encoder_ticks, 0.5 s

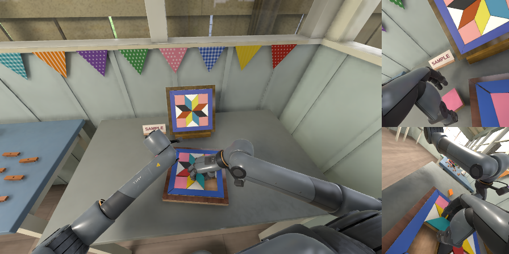R joints -8 62 -24 138 63 -49 -24, 395 -150 53, 9 9 -99, 39 91 12, 32, tips 17 22 123, 26 71 125, 6 71 125, -13 41 61. L joints 34 14 -52 91 0 -86 70, 583 -7 44, 0 0 -100, -98 -18 0, 66, tips 17 -5 124, 27 -88 124, 6 -88 125, -13 -40 66. Torso joints 705. Base. Camera 129 -25 624, 69 -22 -69, -30 -95 0
1959,2755,1777,3613,2759,1492,1773,32,17,22,123,26,71,125,6,71,125,-13,41,61,2431,2208,1454,3084,2053,1074,2850,66,17,-5,124,27,-88,124,6,-88,125,-13,-40,66,705,0,0,2048

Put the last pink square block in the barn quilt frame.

1960,2752,1772,3610,2754,1494,1774,30,18,22,123,26,70,125,6,70,125,-13,41,61,2422,2207,1445,3062,2045,1100,2857,49,17,-16,124,26,-76,124,6,-77,125,-13,-40,66,705,0,0,2048
